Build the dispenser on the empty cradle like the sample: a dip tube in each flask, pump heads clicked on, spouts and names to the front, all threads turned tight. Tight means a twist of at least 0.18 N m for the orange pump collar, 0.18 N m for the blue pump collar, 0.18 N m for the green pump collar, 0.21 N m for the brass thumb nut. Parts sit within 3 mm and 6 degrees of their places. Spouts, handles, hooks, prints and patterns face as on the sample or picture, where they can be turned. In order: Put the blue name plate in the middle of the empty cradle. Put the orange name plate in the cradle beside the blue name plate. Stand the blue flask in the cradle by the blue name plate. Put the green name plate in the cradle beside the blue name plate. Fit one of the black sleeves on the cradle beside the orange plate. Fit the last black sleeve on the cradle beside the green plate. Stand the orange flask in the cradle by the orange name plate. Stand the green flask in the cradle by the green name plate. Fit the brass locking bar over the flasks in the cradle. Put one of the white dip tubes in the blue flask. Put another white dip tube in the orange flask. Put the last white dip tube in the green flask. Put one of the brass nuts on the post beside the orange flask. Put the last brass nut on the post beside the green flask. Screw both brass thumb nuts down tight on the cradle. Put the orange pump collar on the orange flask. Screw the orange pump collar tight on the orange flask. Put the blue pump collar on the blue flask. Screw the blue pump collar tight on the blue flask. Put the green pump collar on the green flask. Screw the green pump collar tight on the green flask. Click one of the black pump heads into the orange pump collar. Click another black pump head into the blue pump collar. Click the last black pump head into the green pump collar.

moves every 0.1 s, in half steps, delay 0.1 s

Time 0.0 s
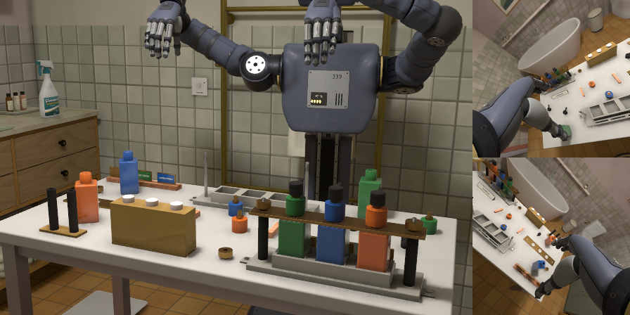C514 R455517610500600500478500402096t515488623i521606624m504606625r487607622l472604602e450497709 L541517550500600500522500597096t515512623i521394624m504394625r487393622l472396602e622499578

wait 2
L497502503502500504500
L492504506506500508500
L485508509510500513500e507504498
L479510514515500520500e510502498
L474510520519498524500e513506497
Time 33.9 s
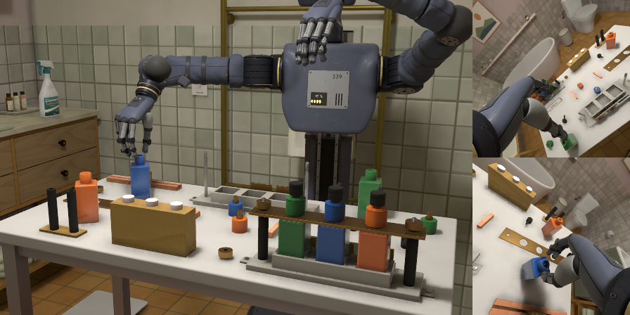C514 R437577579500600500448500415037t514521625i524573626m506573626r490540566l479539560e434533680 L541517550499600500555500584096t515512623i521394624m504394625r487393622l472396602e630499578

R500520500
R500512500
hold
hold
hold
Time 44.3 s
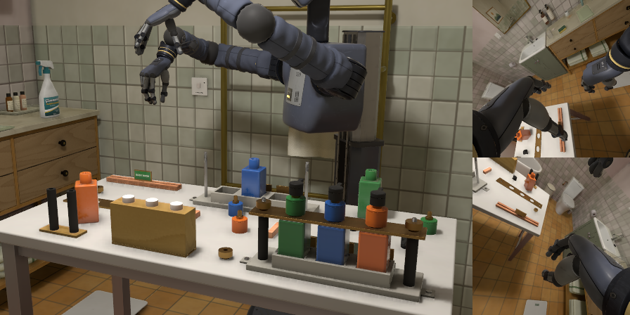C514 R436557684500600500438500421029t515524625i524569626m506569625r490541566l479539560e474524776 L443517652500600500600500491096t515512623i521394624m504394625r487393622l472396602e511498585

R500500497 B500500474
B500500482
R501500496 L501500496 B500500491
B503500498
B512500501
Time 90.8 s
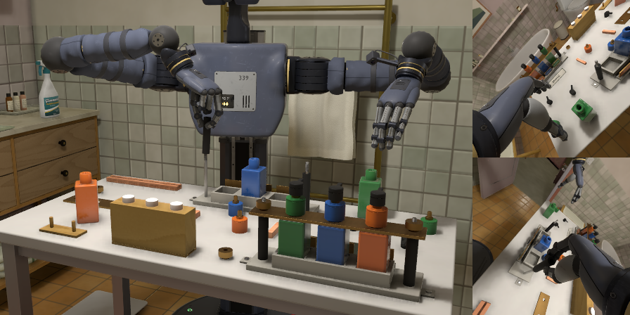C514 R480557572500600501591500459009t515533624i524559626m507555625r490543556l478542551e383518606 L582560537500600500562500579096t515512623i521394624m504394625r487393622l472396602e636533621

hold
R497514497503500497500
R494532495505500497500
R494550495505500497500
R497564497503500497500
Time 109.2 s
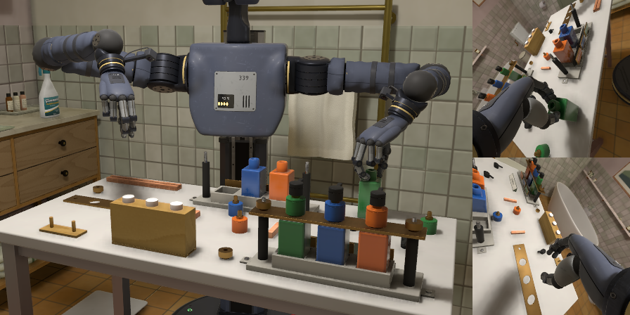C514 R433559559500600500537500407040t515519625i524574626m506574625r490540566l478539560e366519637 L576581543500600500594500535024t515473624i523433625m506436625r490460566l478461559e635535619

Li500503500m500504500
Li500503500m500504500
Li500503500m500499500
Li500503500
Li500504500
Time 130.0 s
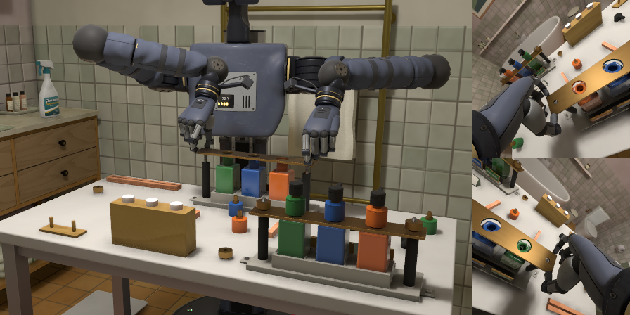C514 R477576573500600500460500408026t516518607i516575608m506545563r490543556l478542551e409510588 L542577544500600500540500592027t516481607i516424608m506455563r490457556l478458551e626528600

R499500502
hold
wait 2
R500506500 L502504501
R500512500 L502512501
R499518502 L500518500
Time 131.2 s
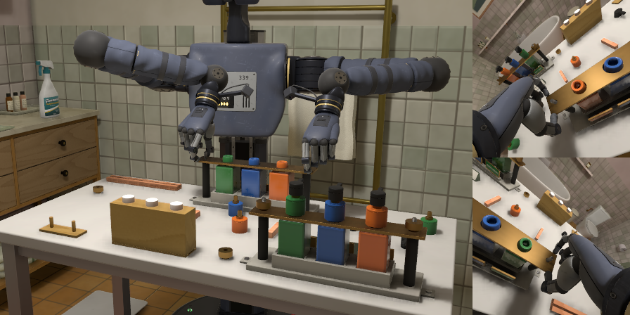C514 R477582573500600500460499408026t516518607i516575608m506545563r490543556l478542551e410514586 L542581544500600500540500592027t516481607i516424608m506455563r490457556l478458551e626530600

hold
hold
Rt500510497i501490497 L500500500500500500500t501490497i502510497
Rt500503499i500496499 L500500500t500497499i500504499
Rt500499500i500501500 Lt500501500i500499500
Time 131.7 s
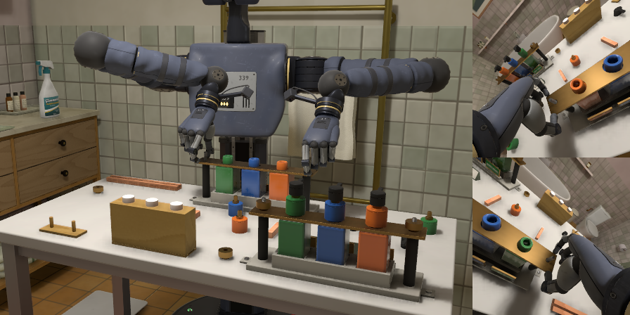C514 R477582573500600500460500408026t516518607i516576608m506545563r490543556l478542551e410514586 L542582544500600500540500591027t516481607i516424608m506455563r490457556l478458551e626530600

Rt499498501i500502500 Lt499502501i499498500
Rt499496502i499504501 Lt499504502i499496502
R500500500t499495504i499506505m500499503r500499502l500499501 Lt499505504i499495504
Rt500495504m500499506r500499504l501497503 Lt499505504i499496504m500501505r500500502l501502502
Rl501498505 Lt500503503i500498503m500502507r500502506l500501502
Rt500499501m500500506r500499507l500499503 Lm500501508r500501505l501502506
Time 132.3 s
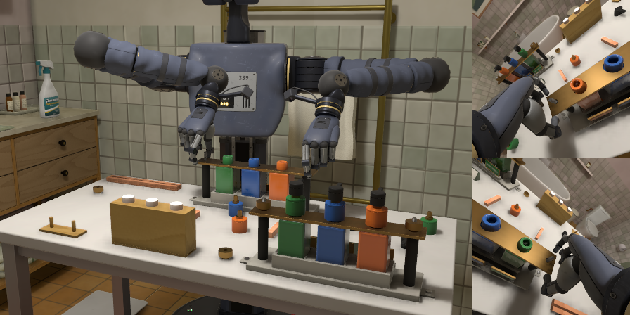C514 R477582573500600500459499409034t515513611i515582612m506544565r490542558l478541552e410514586 L542582544500600500540500592035t515487611i515419611m506455563r490457557l478458551e626530600

Rm500500506r500499505l500500502 Lm500500506r500501503l500501503
R500496500r500499505l500500502 L500498500m500500505r500500502
R500482500m500500503r500500502 L500488500r500500502l501501503
R500466497r500500502e497474510 L504474498l501501503
R496450486l501500502 L524462486500504500500r500500502
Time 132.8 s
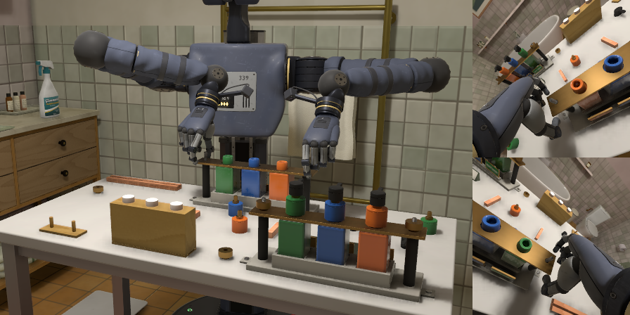C514 R477581573500600500459500409035t515512612i515582613m506544573r490540565l478539557e410514587 L542582544500600500540500592036t515488612i515418613m506457574r490459563l478461556e626530600

R490442471 L547456474500510500500r500500502l500500502
R481450444 L567454462500514500500
R476466419l500500502 L581454455500516500500r500501501
R472482402l500500501e477504512 L584456450500516500500r500501501
R468496397e485508506 L586460449500516500500
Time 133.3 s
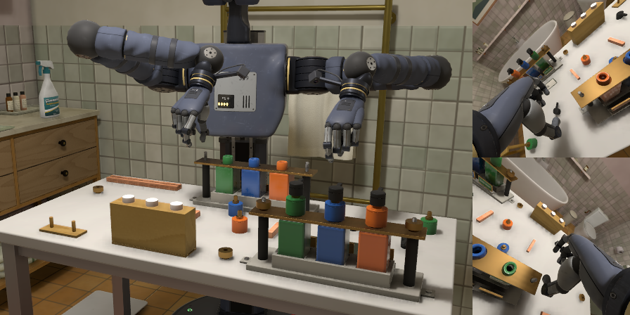C514 R474568561500600500460500409035t515512612i515582613m506544574r490540566l479539559e404508591 L556570536500600500549500587036t515488612i515418613m506457574r490459565l479461560e631529608

R468508397e490516500 L587464450500518500500
R468516397e494522495 L582466453498516499500
R468520397e503524490 L562474465498512499500
R470524398e509526486 L539484478498508499500
R468528399e517526483 L519494490
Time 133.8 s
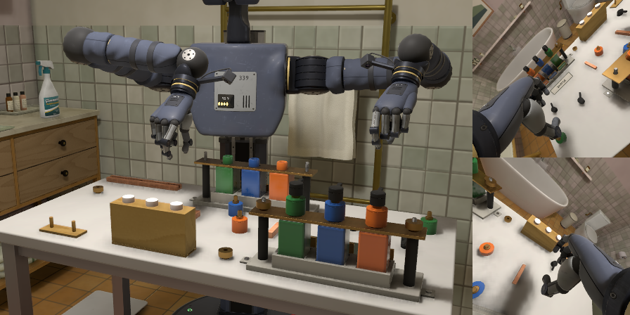C514 R465570533500600500460500409035t515512612i515582613m506544574r490540566l478539559e402512591 L578561524499600500560500580036t515488612i515418613m506457574r490460566l479461560e631529610

R470530401
R473530403
R474532409
R479526431
R489518457
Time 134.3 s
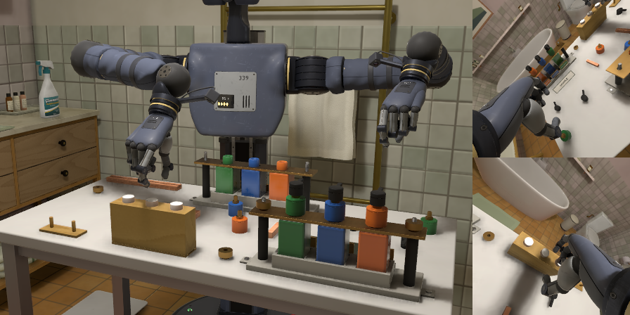C514 R457577506500600500459500409035t515512612i515582613m506544574r490540566l478539559e409521585 L580560523500600500562500579036t515488612i515418613m506457574r490460566l479461560e631529610

R496508479 L499498502
hold
R500500500500500500500
hold
hold
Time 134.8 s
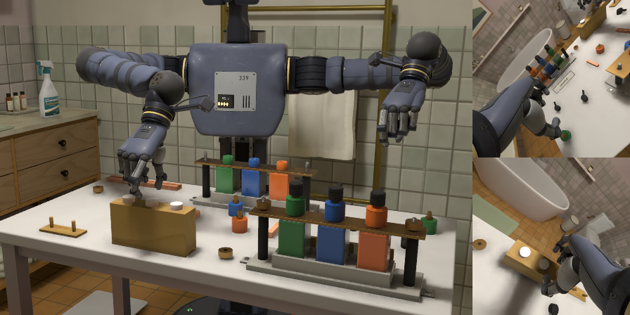C514 R455580500500600500460500409036t515512612i515582613m506544574r490540566l478539559e411523584 L580560523500600500562500579036t515488612i515418613m506457574r490460566l479461560e631529609

R502500501
hold
hold
L499500502
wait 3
R503508500t501505495i501495495
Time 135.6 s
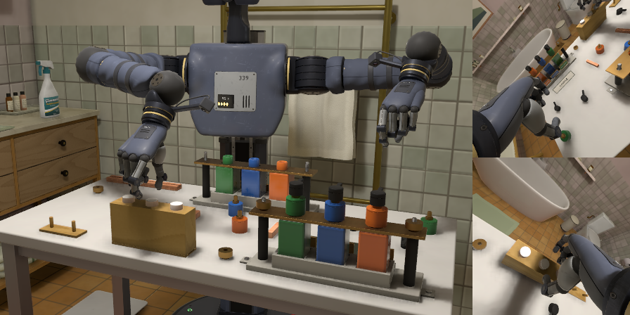C514 R455580500500600500460500409036t515512612i515582613m506544574r490540566l478539559e412523584 L580560523500600500562500579036t515488612i515418613m506457574r490460566l479461560e631529609

R503516500e504500498
R503522500i501496495
R503522500t500503498i500497498
R502520501t500504499i500495499
R500514500498500499500t500503499i500497499r500500499
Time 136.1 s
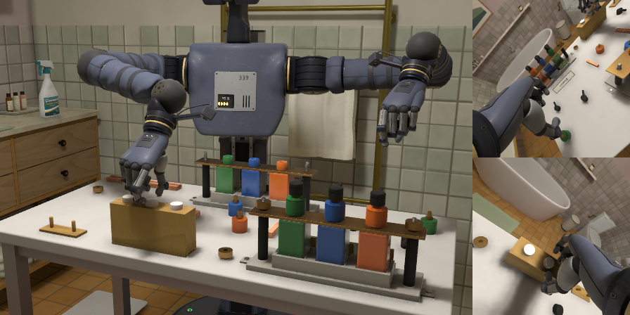C514 R456585500500600500460500409027t516518607i516576607m506544574r490540566l478539559e412525583 L580560523500600500562500579036t515488612i515418613m506457574r490460566l479461560e631529610

Ri500497500
Rt500502500i500497500
Rt501506499i501493499m500500497r500500497l501500498
Rt501500500i500499500m500500501r500500501l501500500
Rt501501500i500497501m500500501r500500501l500500501
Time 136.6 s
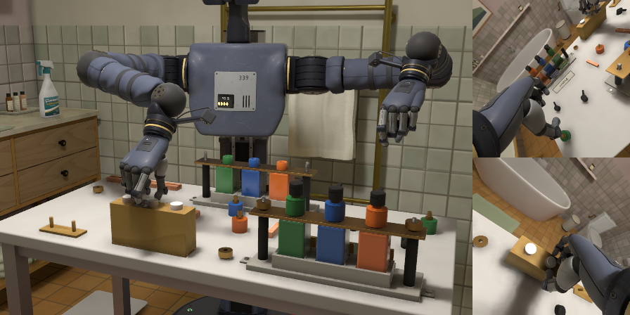C514 R456586500500600500460500409018t516523606i517569607m506544573r490540565l479539558e412526583 L580560523500600500562500579036t515488612i515418613m506457574r490460566l479461560e631529610

Rt500502500i500496501
Rt500504500
Rt501504500i501495500
Rt501504500i501495500
Ri501495500
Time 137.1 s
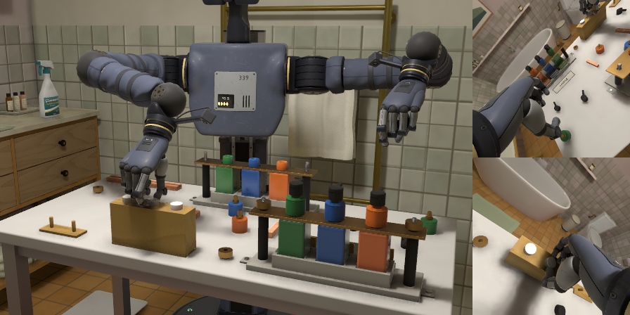C514 R456586500500600500460500409012t517526606i518564608m506543574r490540566l478539560e412526583 L580560523500600500562500579036t515488612i515418613m506457574r490460566l479461560e631529610

Rt500499500i500499499
Rt500503498i501496497m500500498r500500498l501500498
Rt500507497i501493496m500500497r500500497
Rt500508497i501492496m500500497l501500497
R500498500t500509497i501490496m500500497r500500497l501500497
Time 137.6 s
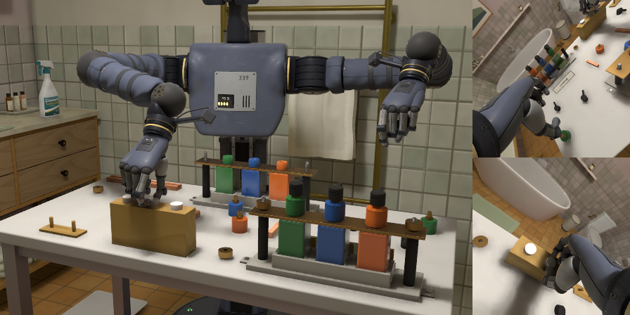C514 R456586500500600500460500409010t518528606i518563607m506544572r490540564l479539558e412526583 L580560523500600500562500579036t515488612i515418613m506457574r490460566l479461560e631529610

R500486500m500500497r500500497
R500468500m500500497l501500498
R499448502m500500497r500500497l500500498
R499434502
R499430502i502489495m500500497r500501497l500500498e503462505
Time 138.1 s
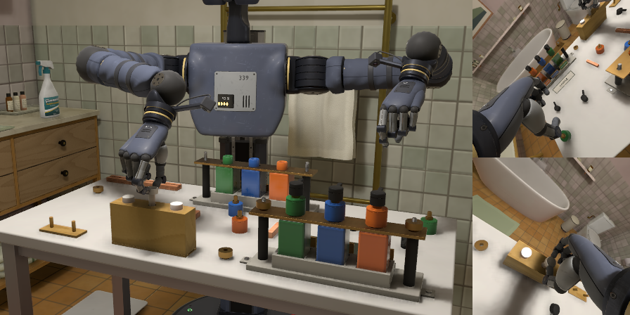C514 R456578500500600500460500409009t517529606i518563608m506544568r490540560l479539555e412523584 L580560523500600500562500579036t515488612i515418613m506457574r490460566l479461560e631529610

R500432500
R502436501m500500497r500501498l500501498
R505444504
R515458517
R531472535m500501499r500501499l500501499
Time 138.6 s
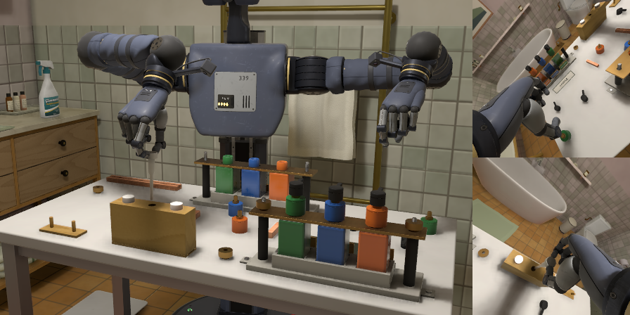C514 R457561501500600499459500409009t517529607i518563608m506544564r490541557l478540552e413514585 L580560523500600500562500579036t515488612i515418613m506457574r490460566l479461560e631529609

R550478556
R563482572e506472505
R571486578m500501499r499501499l500501499e512470504
R572490579e520476501
R571492578e524480499
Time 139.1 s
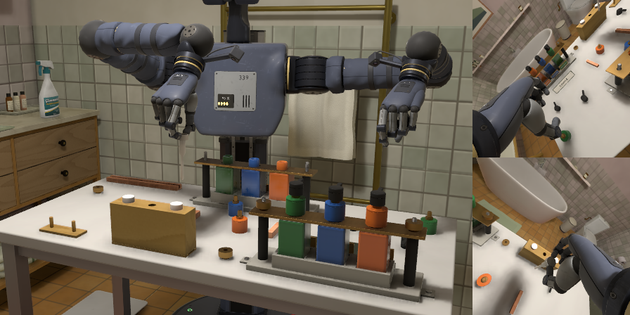C514 R472556518500600499460499409010t517529607i518563608m506545563r490542556l478542551e414508587 L580560523500600500562500579036t515488612i515418613m506457574r490460566l479461560e631528609

R569492577e528480497
R571492578e535480495
R569494580e541482494
R571494578e546482494
R571496578e553482495
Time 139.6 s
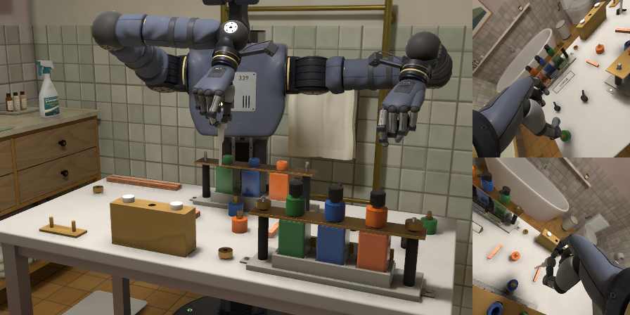C514 R491554540500600499459499409010t517529607i518563608m506545562r490543556l478542551e422503586 L580560523500600500562500579036t515488612i515418613m506457574r490460566l479461560e631529609

R569496577
R563496572
R548496555
R531500535
R515500517
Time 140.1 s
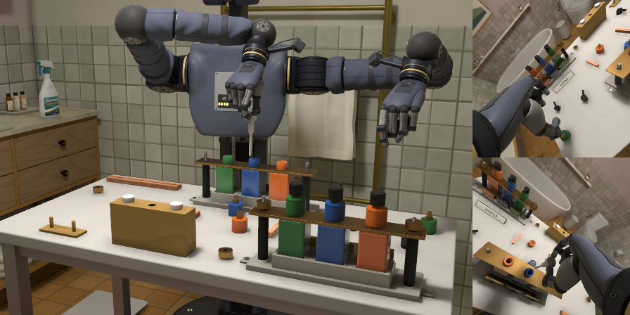C514 R507553558500600499459499409010t517529607i518563608m506545562r490543556l478542551e436499585 L580560523500600500562500579036t515488612i515418613m506457574r490460566l479461560e631529609

hold
hold
hold
R497506500
R496514499
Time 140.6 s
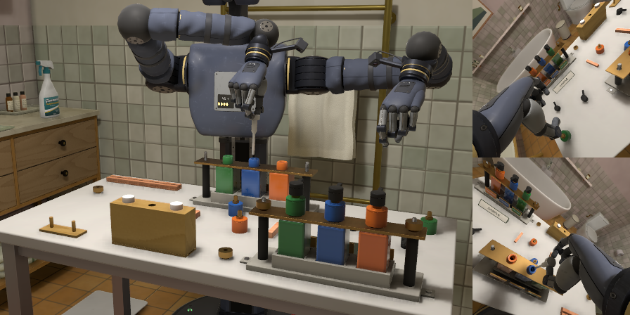C514 R509553559500600500459500409010t517529607i518563608m506545562r490543556l478542551e438498585 L580560523500600500562500579036t515488612i515418613m506457574r490460566l479461560e631529609

R496516499
R497514500
R499512502
R500510500
hold
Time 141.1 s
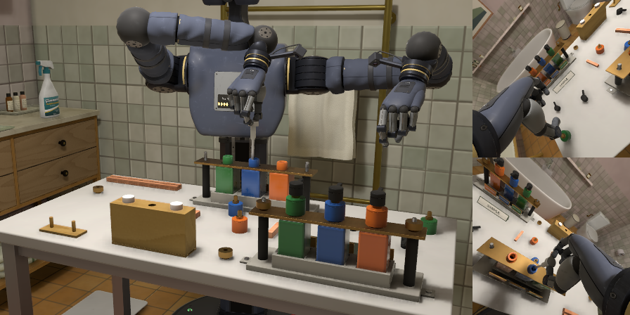C514 R508557559500600500459500409010t517529607i518563608m506545562r490543556l478542551e438500584 L580560523500600500562500579036t515488612i515418613m506457574r490460566l479461560e631529609

hold
R499500502
hold
R500502500
R500514500
R500530500502500501500
R500548500e509516492
R503558500500500503500
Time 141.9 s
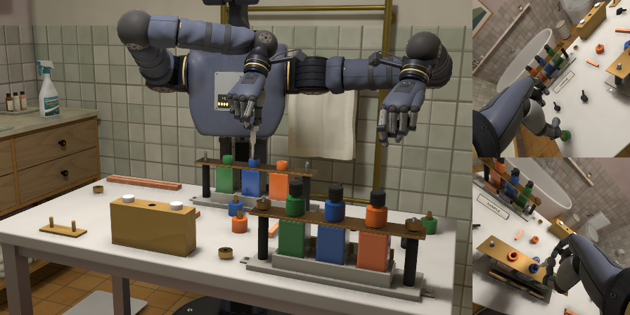C514 R508561559500600500460500409010t517529607i518563608m506545562r490543556l478542551e438502583 L580560523500600500562500579036t515488612i515418613m506457574r490460566l479461560e631529609

R503552500
R500540500
R500530500
R499528502
R499524502
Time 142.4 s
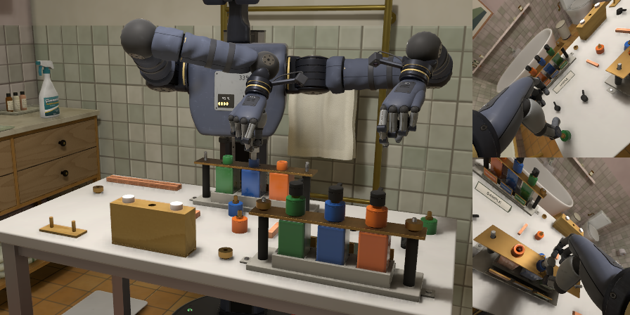C514 R508573559498600500460500409010t517529607i518563608m506545562r490543556l478542551e440508581 L580560523500600500562500579036t515488612i515418613m506457574r490460566l479461560e631529610

R500518500e499520494
R500510500e497518495
hold
hold
hold
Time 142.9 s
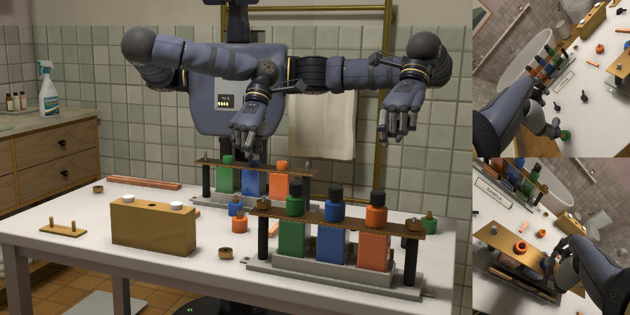C514 R508577559499600500460500409010t517529606i518564608m506545562r490543556l478542551e440512579 L580560523500600500562500579036t515488612i515418613m506457574r490460566l479461560e631529610

Rt500504498i501494498
Rt500499500i500499500
Rt500498500i500501500
Rt500497500i500503500
Rt499496500i499504500
Rt499492501i499509499m500499503r500499502l500499501
Rt499495500i499507499m500499506r501497503l501497503
Rr500498506l500499504
Ri500501500m500500506r500499504l501498504
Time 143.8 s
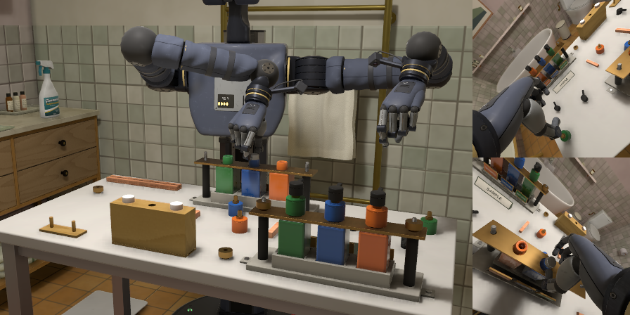C514 R508577559499600500460500409022t516521607i517572608m506544565r490541558l478541552e440512579 L580560523500600500562500579036t515488612i515418613m506457574r490460566l479461560e631529609

Rm500500506r500500503l501499506
Rr500500502
Rm500499503r500500502
R500492500r500500502
R500478500m500500501r500500502
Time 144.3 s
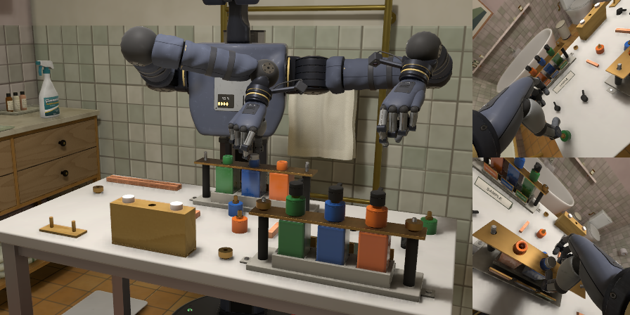C514 R508577559499600500460500409022t516521606i517573608m506544573r490540563l479539559e440512579 L580560523500600500562500579036t515488612i515418613m506457574r490460566l479461560e631529609

R494468492r500500502
R485466480r500500502
R472474459
R458486435
R449496417e452506505
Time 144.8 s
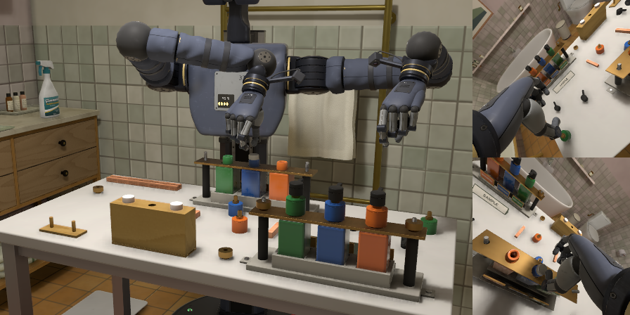C514 R505570554498600500460499409022t516521606i517573608m506544574r490540566l479539559e436509581 L580560523500600500562500579036t515488612i515418613m506457574r490460566l479461560e631529610

R444504410e455510505
R444510410e461514504
R443514412498500499500e467518502
R443516412e470520502
R444518410e480522499
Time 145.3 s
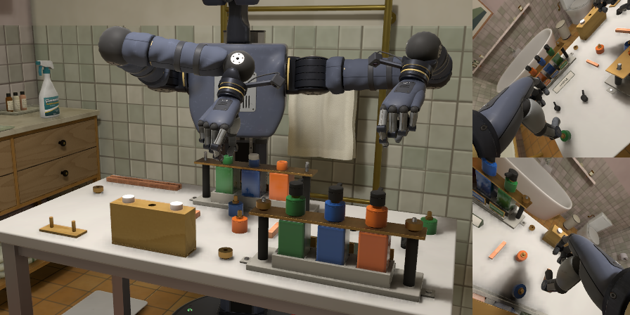C514 R491571530499600501460500409022t516521606i517573608m506544574r490540566l479539559e426512581 L580560523500600500562500579036t515488612i515418613m506457574r490460566l479461560e631529610

R446520412e486524499
R444520413498500499500e494526495
R446520415e499528494
R449522417e510530490
R459520430e511528493
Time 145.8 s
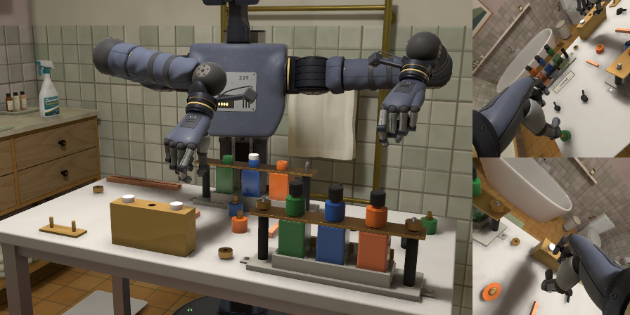C514 R475577506500600501460500409022t516521606i517573608m506544574r490540566l479539559e423519580 L580560523500600500562500579036t515488612i515418613m506457574r490460566l479461560e631529610

R471514450e512518494
R484508472
hold
hold
hold
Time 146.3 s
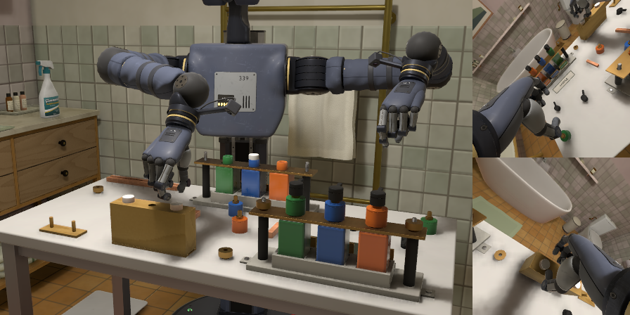C514 R468580494500600500460500408022t516521606i517573608m506544574r490540566l479539559e426523579 L580560523500600500562500579036t515488612i515418613m506457574r490460566l479461560e631529609

hold
R500506500
R502514501
R503522503
R502524501
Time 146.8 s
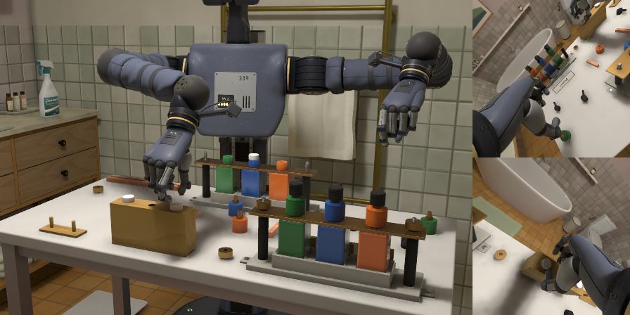C514 R468582495500600500460500408022t516521606i517573608m506544574r490540566l479539559e426524579 L580560523500600500562500579036t515488612i515418613m506457574r490460566l479461560e631529609

R500520500
R500512500
R500506500
hold
hold
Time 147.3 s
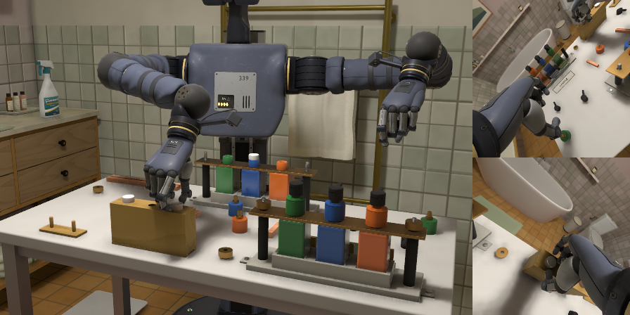C514 R468586495500600500460500408022t516521606i517573608m506544574r490540566l479539559e426527579 L580560523500600500562500579036t515488612i515418613m506457574r490460566l479461560e631529609

hold
Rt501505500i501495500
hold
Ri501495500
Ri500495500
Rt500501500i500495500
Rt500501500i500495500
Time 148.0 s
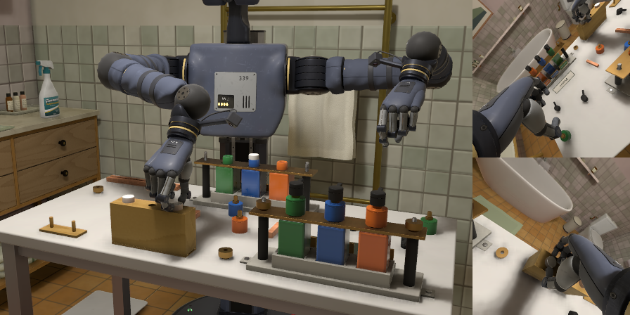C514 R468586495500600500460500408014t517526606i518567608m506544574r490540566l479539559e426527579 L580560523500600500562500579036t515488612i515418613m506457574r490460566l479461560e631529609

Rt500503500i500495500
Rt500500499i500499500
Rt500503499i501497498m500500499r500500499
Rt500506497i501494496m500500497r500500497l500500498
Rt501509497i502491496l501500497
